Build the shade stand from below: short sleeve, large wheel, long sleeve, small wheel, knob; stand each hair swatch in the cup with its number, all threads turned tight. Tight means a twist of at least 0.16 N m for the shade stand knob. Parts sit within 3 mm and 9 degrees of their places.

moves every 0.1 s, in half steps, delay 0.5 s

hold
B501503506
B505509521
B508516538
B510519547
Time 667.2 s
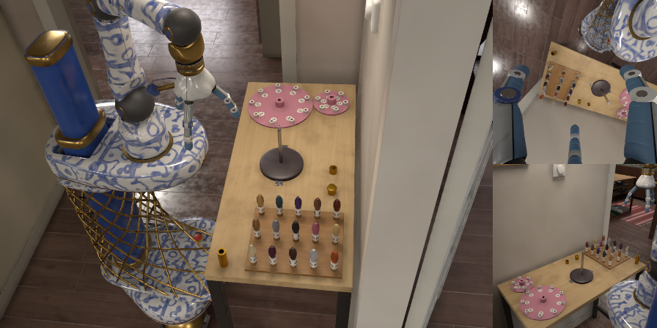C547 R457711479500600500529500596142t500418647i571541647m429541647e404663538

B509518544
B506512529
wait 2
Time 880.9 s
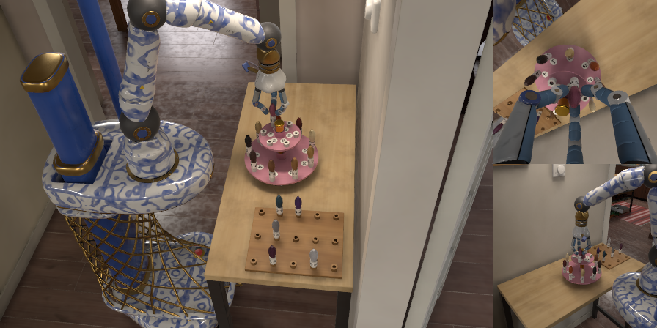C547 R498767550500600500595500533024t500480646i517510646m482510647e430667529

R507488409
R505508396499496501500
R505520394499496501500
R503526395497496500500
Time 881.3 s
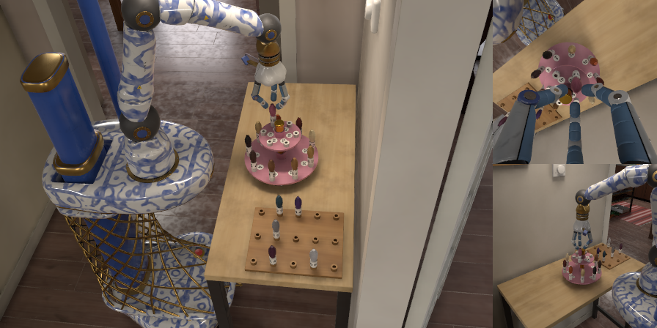C547 R499758547500600500594500534026t500479646i518510646m482511647e427666528

R500530395499496499500
R498532395
R498534395499496499500
R498540398497496500500
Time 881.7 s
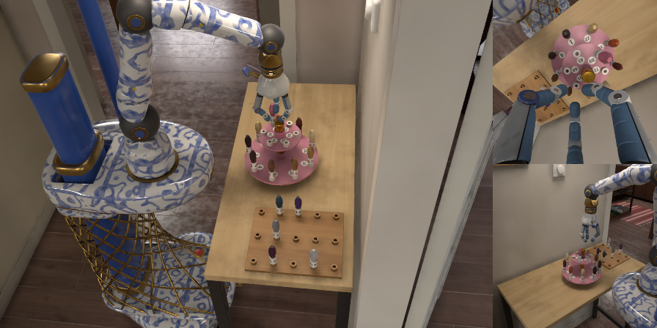C547 R500757528500600501593500536026t500479646i518510646m482511647e424665524

R497552411497496500500
R496568429
R495580455500498500500
R496584478500496500500
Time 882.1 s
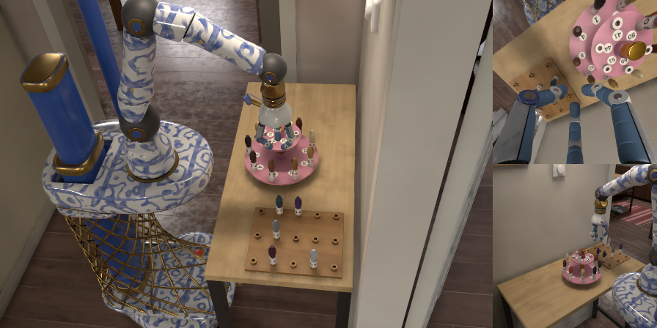C547 R500764506500600501592500539026t500479646i518510646m482511647e428666521

R498572493e541518497
R500548500
R499526501
R500510500
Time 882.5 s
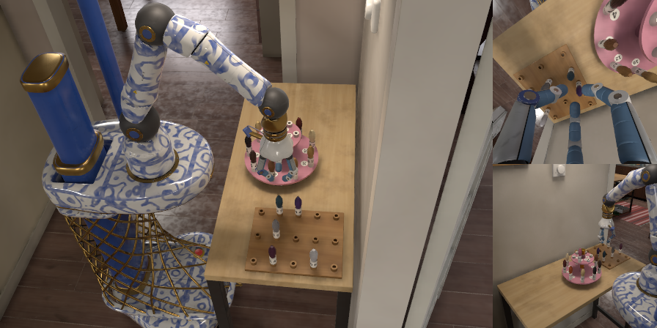C547 R500776488500600500591500541026t500479647i518510646m482511647e436669516

R500502500
hold
hold
R500500500
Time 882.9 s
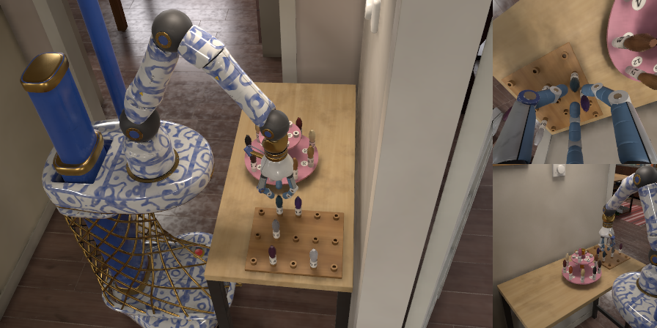C547 R499789487499600500590500543026t500479647i518510646m482511647e445673514

R500510500
R500520500
R500530500
R500532500t500503500i498499500m502499500
R500526500t500505500i496498500m504497500
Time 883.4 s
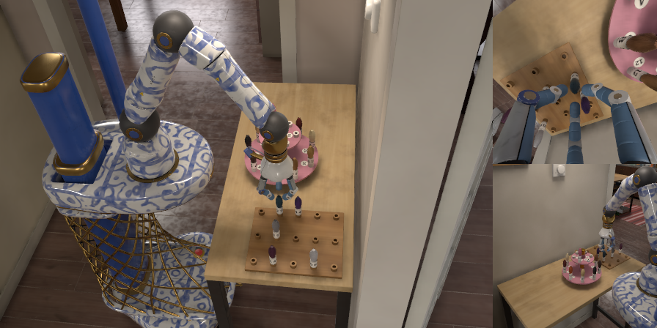C547 R499790487500600500591500543026t500479647i518510646m482511647e446673514

R500518500t500505500
Rt500505500i496498500m504497500
R500504500t500505500i496498500m505498500
Rt500503500i496498500m502499500
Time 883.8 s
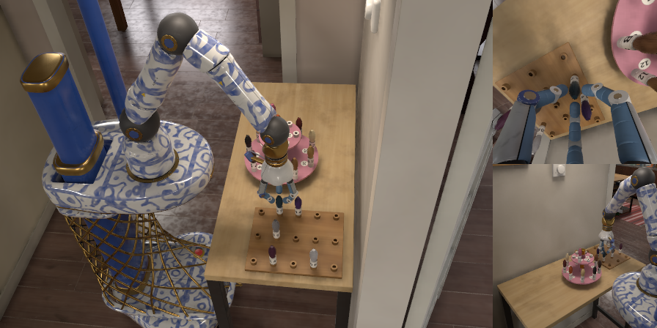C547 R499795487500600500590500543026t500479647i518510646m482511647e448674513

Rt500502499i496498498m504498498
Rt500505497i492495495m508495495
Rt500508495i489494493m512493493
R500498500i490494494m511494494
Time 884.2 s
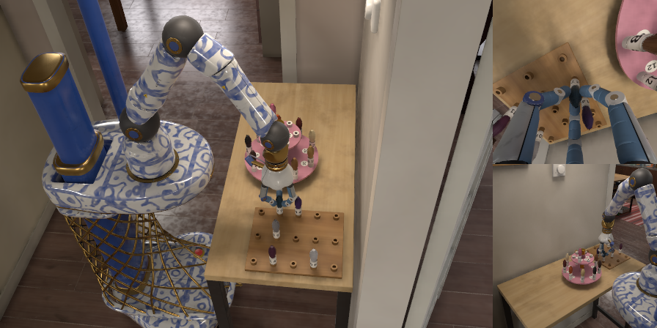C547 R499798487500600500591500543016t500485647i514508647m485508647e450676512

R500488500
R500474503
R502452513
R506434527
R512428546
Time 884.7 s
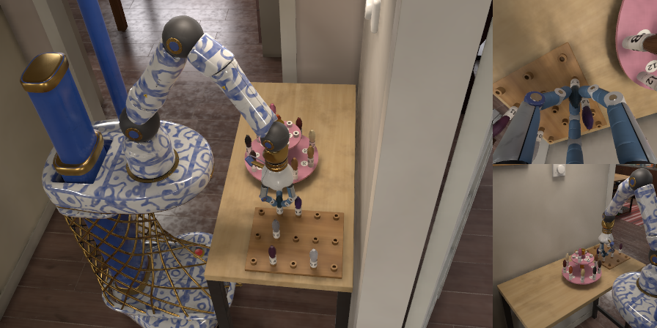C547 R499798487500600500591500543014t500486646i513507646m487507646e451676512

R516428566
R518432576
R518436578
R518440581
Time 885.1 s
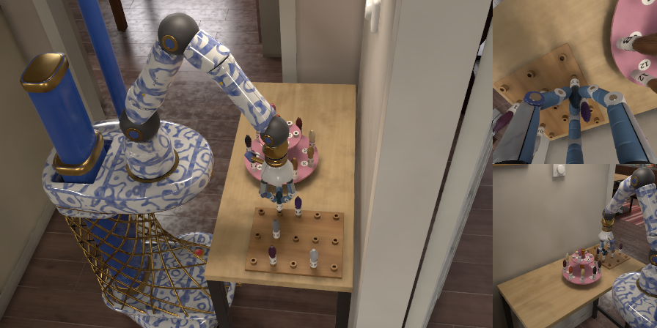C547 R500793488500600500590500543014t500486646i513507646m487507646e447674514

R520442585
R518444587
R517444586
R517446586
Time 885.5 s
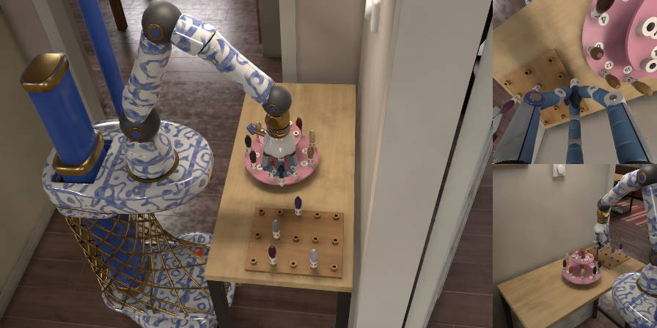C547 R502778500500600500591500542014t500486646i513507646m487507646e438669519

R517448588
R516452587
R513458581
R509478565
